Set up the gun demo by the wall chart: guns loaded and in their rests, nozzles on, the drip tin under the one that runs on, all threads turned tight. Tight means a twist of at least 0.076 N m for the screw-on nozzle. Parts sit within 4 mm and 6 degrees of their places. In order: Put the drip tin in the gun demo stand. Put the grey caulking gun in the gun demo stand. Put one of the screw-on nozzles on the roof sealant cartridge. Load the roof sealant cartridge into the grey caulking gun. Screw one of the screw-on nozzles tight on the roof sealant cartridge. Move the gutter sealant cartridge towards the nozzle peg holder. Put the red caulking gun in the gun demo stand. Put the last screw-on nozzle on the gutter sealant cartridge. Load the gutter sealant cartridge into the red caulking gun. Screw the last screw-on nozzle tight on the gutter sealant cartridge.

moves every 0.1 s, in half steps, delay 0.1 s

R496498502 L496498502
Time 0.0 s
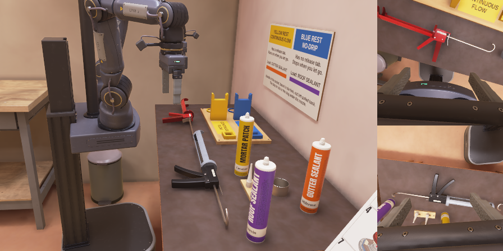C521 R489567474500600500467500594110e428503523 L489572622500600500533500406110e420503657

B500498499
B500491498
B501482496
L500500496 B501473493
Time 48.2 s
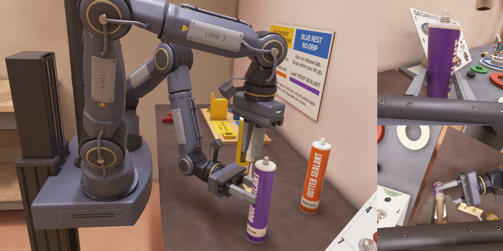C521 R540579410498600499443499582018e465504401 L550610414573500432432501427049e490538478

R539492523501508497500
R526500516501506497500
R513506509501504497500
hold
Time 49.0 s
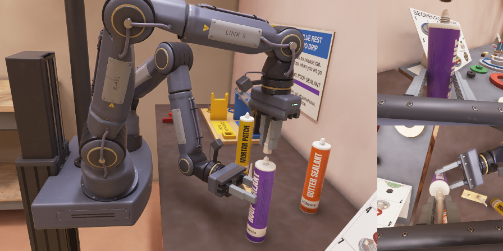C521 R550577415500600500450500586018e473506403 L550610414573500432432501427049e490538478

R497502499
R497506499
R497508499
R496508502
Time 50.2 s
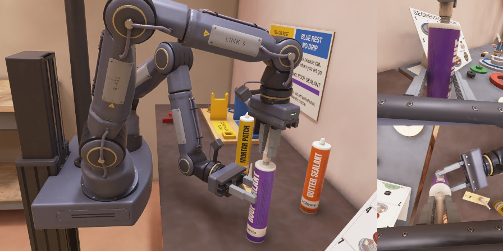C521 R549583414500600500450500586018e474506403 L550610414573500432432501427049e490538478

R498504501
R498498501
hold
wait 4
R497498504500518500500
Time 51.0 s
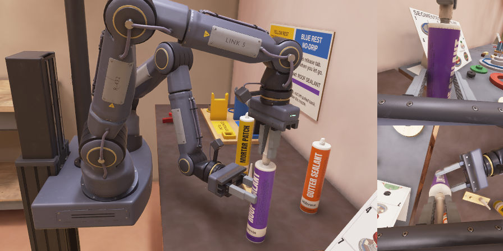C521 R549583414500600500450500586018e474506403 L550610414573500432432501427049e490538478

R497500504500554500500
R497500504500584500500
R498502501500596500500
R498502501500596500500
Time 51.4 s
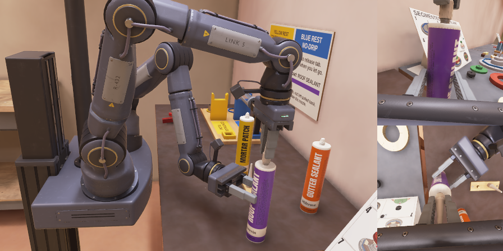C521 R549583415500600500498500600018e474506404 L550610414573500432432501427049e490538478

R498502501500598500500
R498502501500600500500
R498500501500598500500
R498500501500596500500
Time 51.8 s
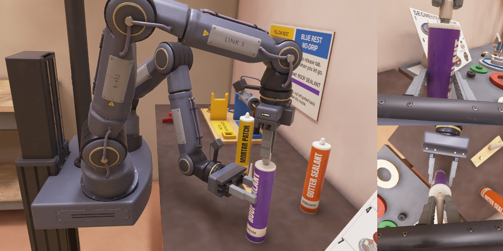C521 R549583415500600500557500582018e474505405 L550610414573500432432501427049e490538478

R498502501500598500500
R498502501500598500500
R498500501500598500500
R496500502498596501500
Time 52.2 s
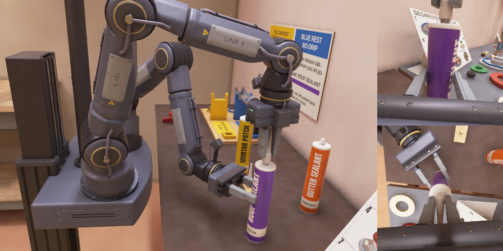C521 R550583415500600500597500526018e474505407 L550610414573500432432501427049e490538478

R496500500498598501500
R496500500500596500500
R496500500499598498500
R496502502500598500500
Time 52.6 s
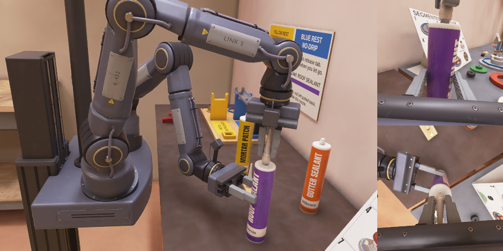C521 R549583414500600500586500449018e474504409 L550610414573500432432501427049e490538478

R498502501500574500500
R498500501498536501500
hold
hold
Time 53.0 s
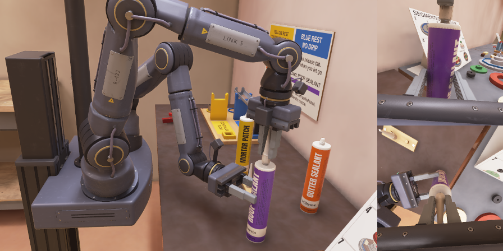C521 R550583415500600500565500424018e474504410 L550610414573500432432501427049e490538478

R496500500500500500508
hold
hold
hold
hold
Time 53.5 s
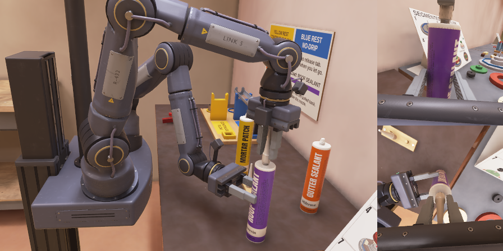C521 R549584414500600500564500423026e474504410 L550610414573500432432501427049e490538478

R499498503500470500500
R499498503500424500500
R498500501500394500500
R496500502500386500500
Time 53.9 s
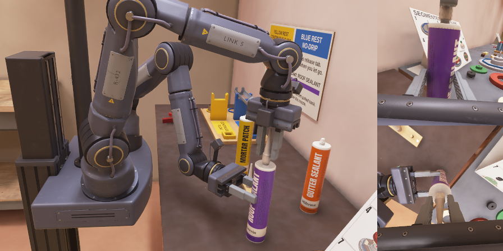C521 R550584414500600500581500442026e474504409 L550610414573500432432501427048e490538478

R497500504500386500500
R497500504500384500500
R496500502500384500500
R496498502500384500500
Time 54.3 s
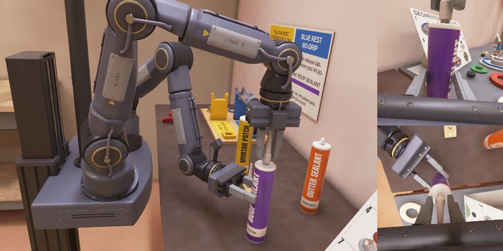C521 R550584414500600500598500520026e474505407 L550610414573500432432501427048e490538478

R498498501500386500500
R499500503500386500500
R497500504500384500500
R496500502500384500500
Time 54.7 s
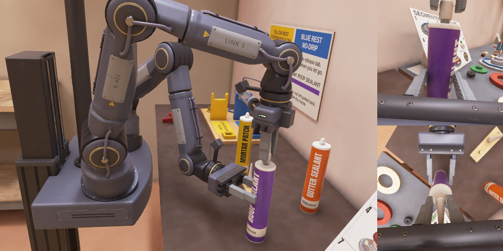C521 R550584414500600500551500586026e474505405 L550610414573500432432501427048e490538478

R498500501500388500500
R498500501500388500500
R497500504500386500500
R496498502500384500500
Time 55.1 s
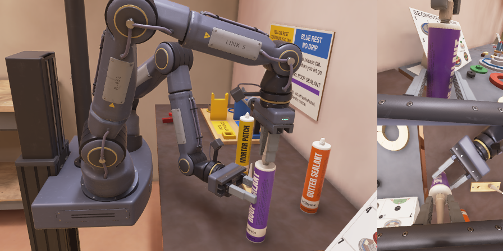C521 R550585414500600500471500596026e474506403 L550610414573500432432501427048e490538478

R496498502500384500500
R498500501500386500500
R498500501500386500500
R499500503499384498500
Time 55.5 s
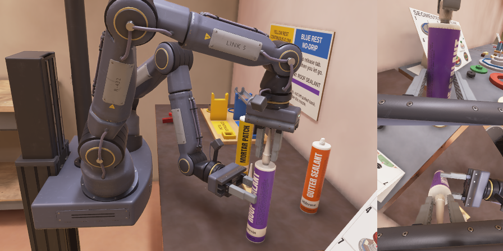C521 R549585414500600500409500542026e475507402 L550610414573500432432501427048e490538478

R497500504499384498500
R496500502500388500500
R496500502500386500500
R498500501500384500500
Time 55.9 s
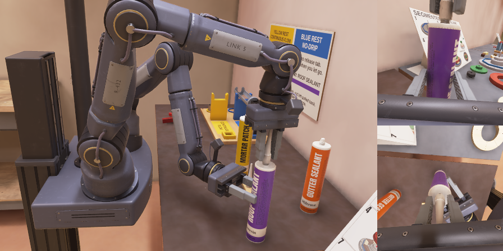C521 R549585414500600500408500462026e475507400 L550610414573500432432501427048e490538478

R498500501500386500500
R497500504500386500500
R497498504500414500500
R496498502500458500500
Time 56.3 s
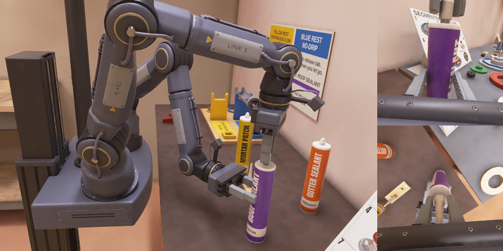C521 R549586414500600500467500406026e475508398 L550610414573500432432501427048e490538478

R498498501
R498498501500500500489
hold
hold
hold
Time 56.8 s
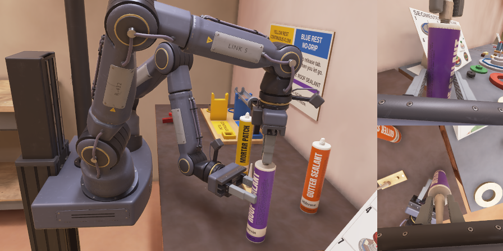C521 R549586414500600500485500401026e475508398 L550610414573500432432501427048e490538478

hold
hold
hold
R496498502499530498500
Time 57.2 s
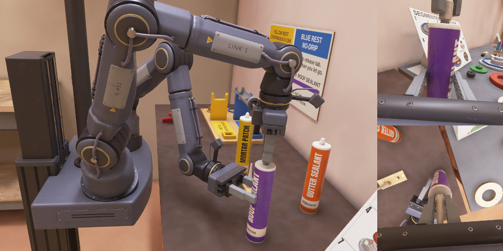C521 R549586414500600500485500401018e475508398 L550610414573500432432501427048e490538478

R496498502499574498500
R496500502500602500500
R499500503500614500500
R499500503500614500500
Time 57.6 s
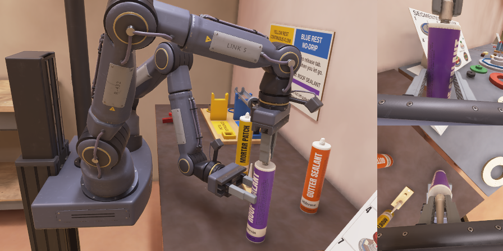C521 R549586414500600500428500431018e475508399 L550610414573500432432501427048e490538478

R498500501500616500500
R496500502500616500500
R496500502500616500500
R496500502500614500500
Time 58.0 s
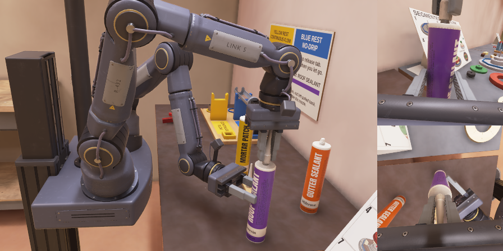C521 R549586415500600500400500497018e475507401 L550610414573500432432501427048e490538478

R498500501498614501500
R498500501498614501500
R498500501500616500500
R496500502500616500500
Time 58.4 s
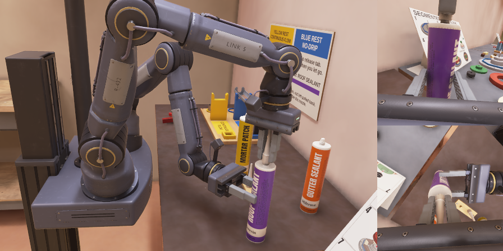C521 R550586415500600500439500579018e475506403 L550610414573500432432501427048e490538478

R496500502500614500500
R496500502500614500500
R496500502500614500500
R496500502500616500500
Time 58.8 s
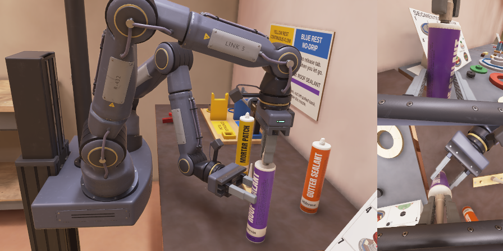C521 R549586414500600500506500600018e474506404 L550610414573500432432501427048e490538478

R496500502500614500500
R496500502500614500500
R498500501500614500500
R498500501500616500500
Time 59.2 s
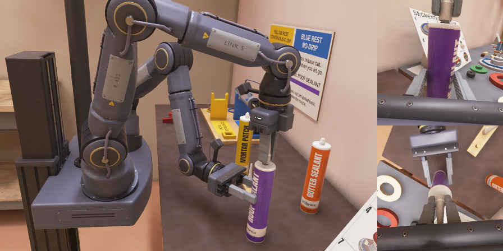C521 R549586414500600500584500554018e474505406 L550610414573500432432501427048e490538478

R496500502500616500500
R496500502500616500500
R496500502500616500500
R498500501500616500500
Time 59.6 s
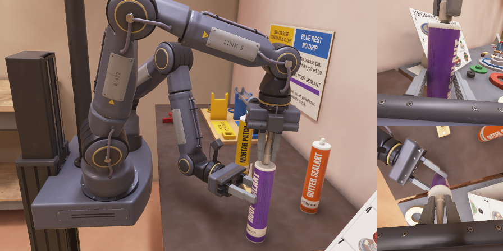C521 R549586414500600500599500484018e474505408 L550610414573500432432501427048e490538478

R496500502500616500500
R496500502500586500500
R496500502500542500500
hold
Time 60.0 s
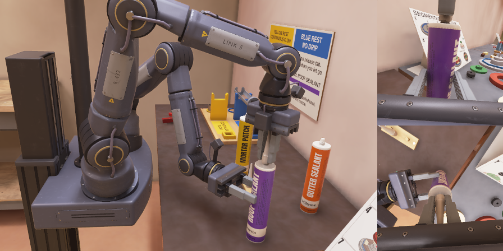C521 R549586414500600500566500425018e474504410 L550610414573500432432501427048e490538478

hold
R498500501500498500508
hold
hold
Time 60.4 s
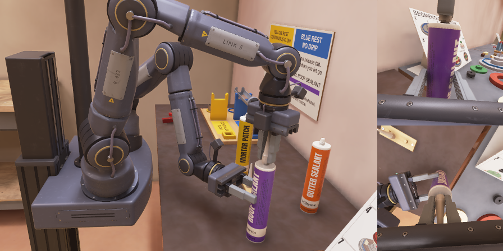C521 R549586414500600500565500424018e474504410 L550610414573500432432501427048e490538478

hold
hold
R497496504500472500500
R497496504500426500500
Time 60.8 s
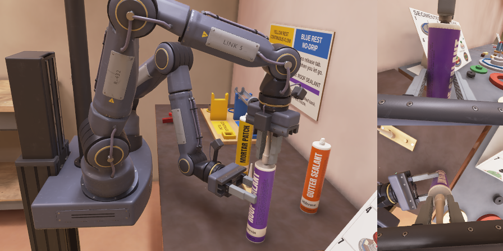C521 R549586414500600500566500425026e474504410 L550610414573500432432501427048e490538478

R498498501500396500500
R498498501499388498500
R497498504499386498500
R497498504500382500500
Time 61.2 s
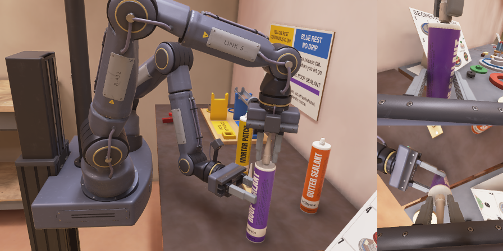C521 R549586414500600500599500489026e474505408 L550610414573500432432501427048e490538478

R498498501498386501500
R498498501500388500500
R496498502500384500500
R496498502500384500500
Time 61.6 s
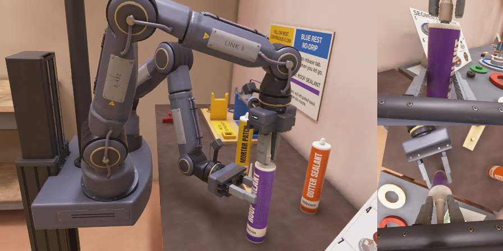C521 R550586414500600500568500573026e474505406 L550610414573500432432501427048e490538478

R496498502500384500500
R497500504500384500500
R499500503500386500500
R498498501500384500500
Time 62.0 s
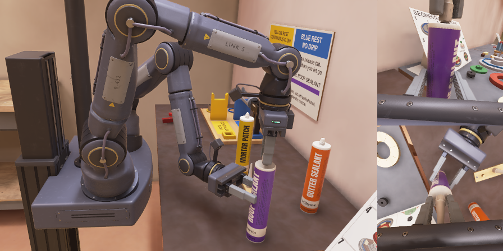C521 R549586415500600500501500600026e474506404 L550610414573500432432501427048e490538478

R498498501499386498500
R496498502499386498500
R497498504500386500500
R499498503500386500500
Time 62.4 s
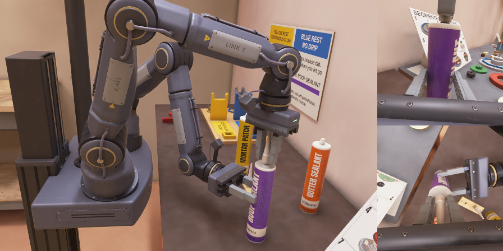C521 R549586414500600500426500568026e475506402 L550610414573500432432501427048e490538478

R498498501500386500500
R496498502499384498500
R496498502499384498500
R496498502500386500500
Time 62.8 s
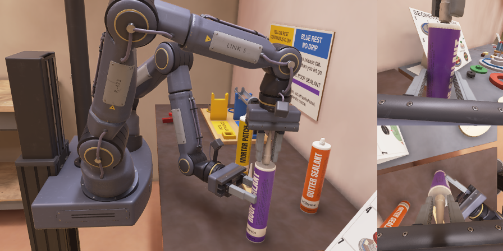C521 R549586414500600500400500491026e475507401 L550610414573500432432501427048e490538478

R498498501498384501500
R499498503500384500500
R497498504500386500500
R496498502500386500500
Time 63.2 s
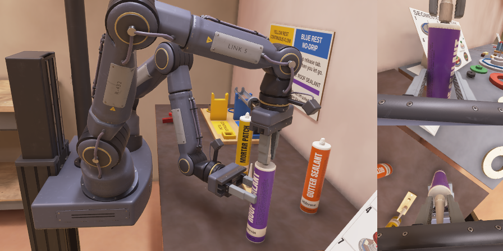C521 R550586414500600500439500421026e475508399 L550610414573500432432501427048e490538478

R496498502500414500500
R498498501500458500500
hold
R498498501499498498489
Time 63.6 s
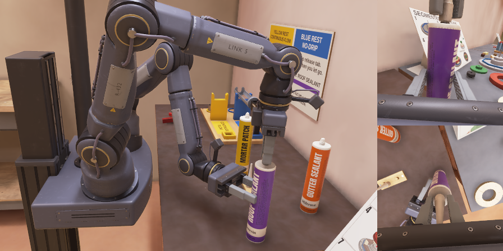C521 R549586414500600500484500401026e475508398 L550610414573500432432501427048e490538478

hold
hold
hold
R497498504
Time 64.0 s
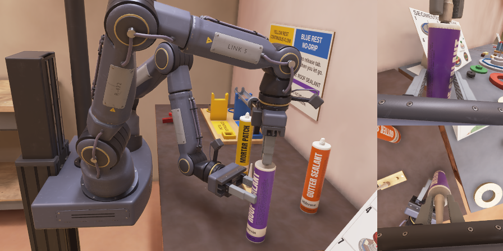C521 R549586414500600499485500401022e475508398 L550610414573500432432501427048e490538478

hold
R496500502500502500500
R496500502500530500500
R496500502500574500500
R498500501500604500500
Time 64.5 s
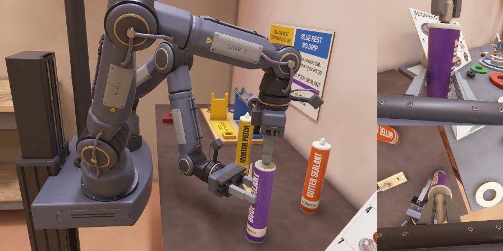C521 R549586414500600500470500405018e475508398 L550610414573500432432501427048e490538478

R498500501500614500500
R498500501500616500500
R496500502500614500500
R496500502500616500500
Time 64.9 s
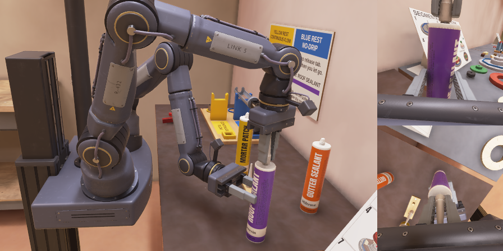C521 R549586414500600500410500457018e475507400 L550610414573500432432501427048e490538478

R496500502500614500500
R498500501500614500500
R498500501500616500500
R498500501500616500500
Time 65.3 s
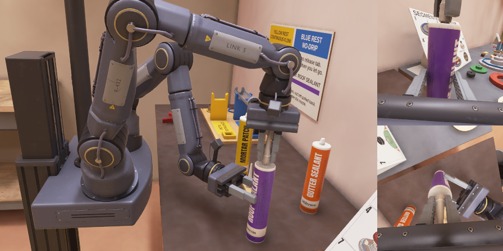C521 R549586414500600500404500527018e475507401 L550610414573500432432501427048e490538478

R496500502500614500500
R496500502500612500500
R496500502500614500500
R498500501498616501500
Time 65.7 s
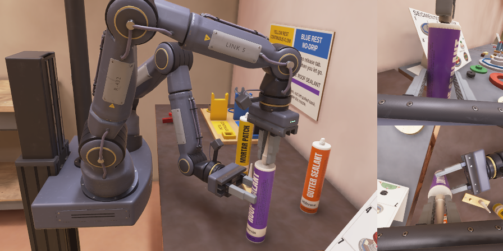C521 R549586414500600500455500589018e475506403 L550610414573500432432501427048e490538478

R498500501498614501500
R496500502500618500500
R496500502500614500500
R496500502500616500500
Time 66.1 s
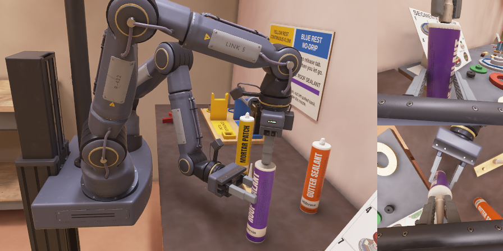C521 R550586414500600500537500593018e475506405 L550610414573500432432501427048e490538478

R496500502500614500500
R496500502500614500500
R496500502498614501500
R498500501498614501500
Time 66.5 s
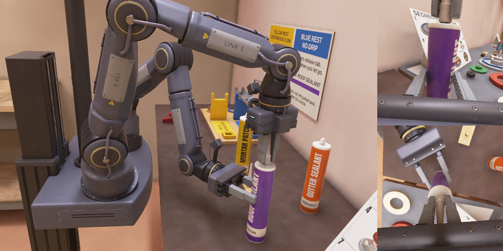C521 R549587414500600500594500535018e474505407 L550610414573500432432501427048e490538478

R498500501500614500500
R496500502500616500500
R496500502500616500500
R496500502500586500500
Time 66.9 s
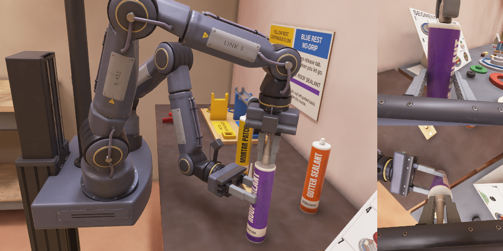C521 R549587414500600500583500445018e475504410 L550610414573500432432501427048e490538478

R498500501500540500500
hold
hold
R496500502498498501510
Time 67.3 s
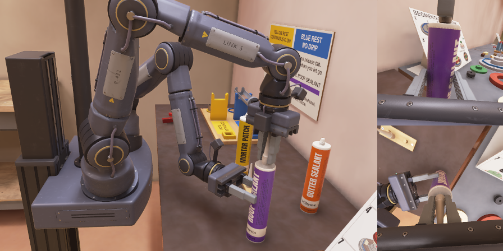C521 R549587414500600500564500423018e475504410 L550610414573500432432501427048e490538478

R496500502498498501508
hold
hold
hold
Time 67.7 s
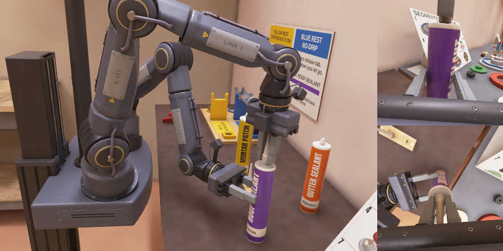C521 R549587414500600500564500424018e475504410 L550610414573500432432501427048e490538478

R499498503
hold
R499498503499470498500
R498498501500426500500
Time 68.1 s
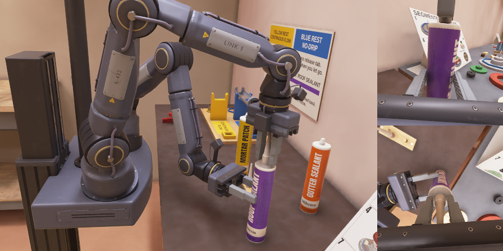C521 R549587414500600500566500425026e475504410 L550610414573500432432501427048e490538478

R496498502500396500500
R497498504502388499500
R497498504500386500500
R498498501500384500500
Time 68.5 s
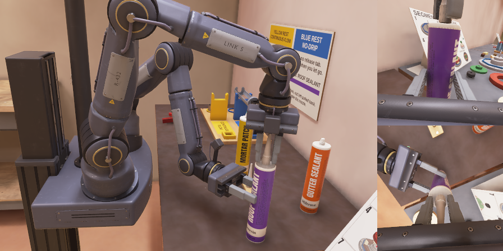C521 R549587415500600500599500488026e475505408 L550610414573500432432501427048e490538478

R498498501500384500500
R498498501500386500500
R496498502500384500500
R496498502500386500500
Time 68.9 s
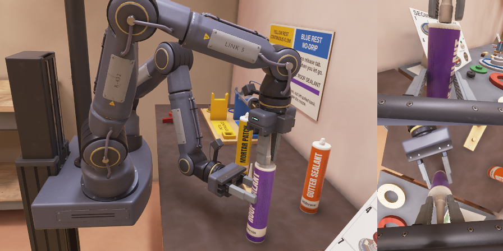C521 R549587414500600500568500574026e475505406 L550610414573500432432501427048e490538478

R496498502500384500500
R499498503500386500500
R499498503500386500500
R496498502500386500500
